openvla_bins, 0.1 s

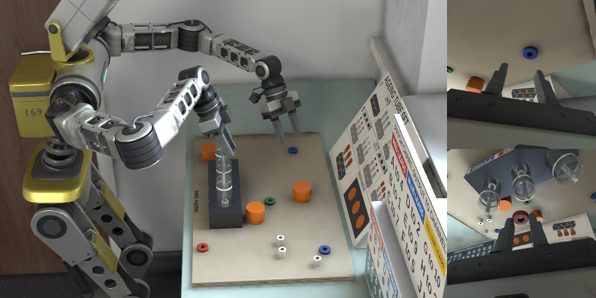R 16 -1 1879, 42 79 45, 14 -55 83, 27. L 192 -35 2136, 32 93 17, 78 -36 51, 47. Base. Camera 1214, -3 -84 -55

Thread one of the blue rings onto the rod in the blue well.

126 127 131 128 128 128 53 130 130 132 128 128 128 108 128 128 128
